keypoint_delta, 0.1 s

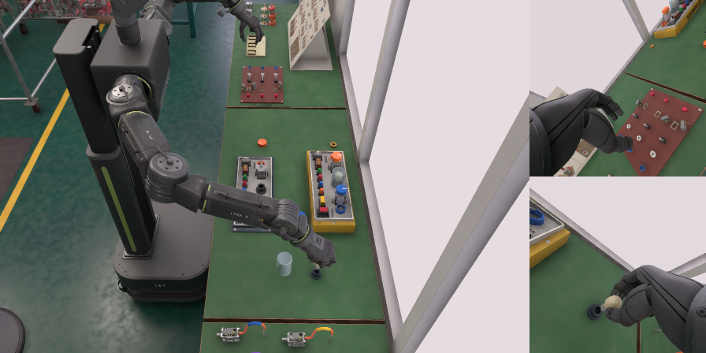R 150 1015 635, 0 100 0, 98 0 -19, 17, tips 13 23 104, 20 53 105, 5 53 105, -8 34 49, -18 34 44. L -49 899 1543, 0 100 0, -96 0 26, 36, tips 13 -15 105, 20 -64 106, 6 -64 105, -9 -34 55, -18 -33 50. Base. Camera 1090, 0 74 68, 100 -1 0

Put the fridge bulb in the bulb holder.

R495485510514500495486500504t500508498i499497499m500496498r499501499l500501499 L500500500495500501504500499t499501500r500500500l500500500 B500500500
